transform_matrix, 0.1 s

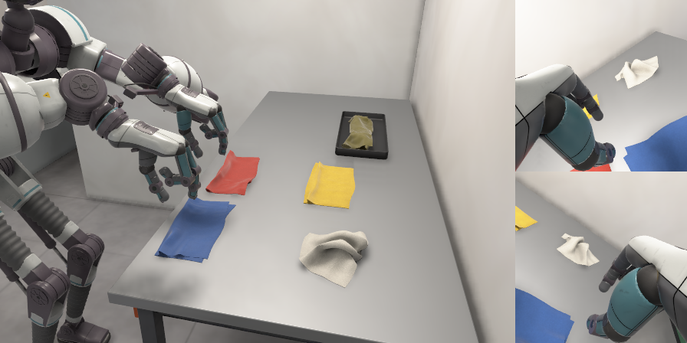R 700 -301 1023, 21 1 -98, 98 4 21, 25, tips 21 26 153, 23 89 155, 9 54 93. L 691 -81 1025, 22 1 -98, -98 -2 -22, 25, tips 21 -26 153, 22 -89 155, 8 -54 93. Base. Camera 1038 -983 1435, -22 87 -44, 97 24 0
right matrix: -0.039 0.977 0.211 0.700 0.999 0.037 0.013 -0.301 0.005 0.211 -0.977 1.023; gripper: 0.025; thumb: 0.021 0.026 0.153; index: 0.023 0.089 0.155; middle: 0.009 0.054 0.093
left matrix: 0.020 -0.976 0.219 0.691 -1.000 -0.020 0.005 -0.081 -0.001 -0.219 -0.976 1.025; gripper: 0.025; thumb: 0.021 -0.026 0.153; index: 0.022 -0.089 0.155; middle: 0.008 -0.054 0.093
base: 0.000 0.000 0.000

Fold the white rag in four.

right matrix: -0.038 0.990 0.134 0.734 0.999 0.037 0.008 -0.302 0.003 0.134 -0.991 1.033; gripper: 0.026; thumb: 0.022 0.026 0.153; index: 0.022 0.090 0.155; middle: 0.009 0.055 0.092
left matrix: 0.021 -0.990 0.142 0.723 -1.000 -0.021 0.000 -0.081 0.003 -0.142 -0.990 1.036; gripper: 0.026; index: 0.022 -0.090 0.155; middle: 0.008 -0.054 0.092
